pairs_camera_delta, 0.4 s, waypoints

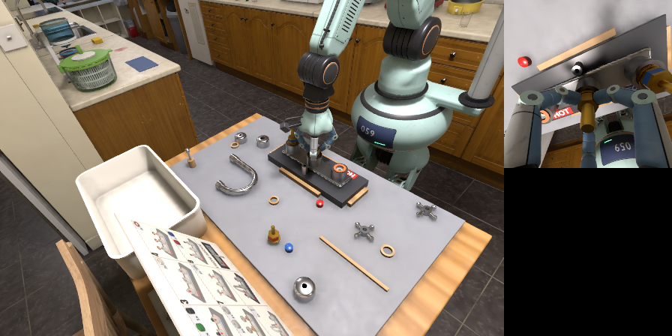R 186 -45 808, 12 75 66, 25 -66 71, 21, tips 0 -19 132, 17 7 133, -15 11 132. Base. Camera 1472, -12 -74 -66

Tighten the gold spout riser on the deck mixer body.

position x=-1 y=-9 z=-8 rotation rx=-1.1 ry=-7.0 rz=-6.2 grip=+23 thumb thumb_x=+0 thumb_y=-11 thumb_z=+0 index index_x=+10 index_y=+7 index_z=+0 middle middle_x=-11 middle_y=+5 middle_z=+0 | base forward=+0 left=+0 turn_left=+0.0
